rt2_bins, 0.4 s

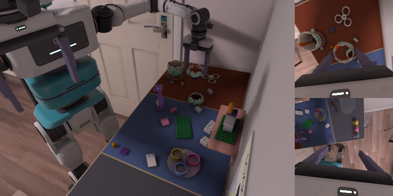R 391 -153 1211, 0 0 -100, 0 -100 0, 128. L 370 516 936, 1 0 -100, 99 10 1, 89. Base. Camera 829 -240 1472, -58 52 -63, 71 70 -8

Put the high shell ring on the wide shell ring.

0 128 128 128 128 128 128 0 76 143 135 128 128 228 83 128 128 128
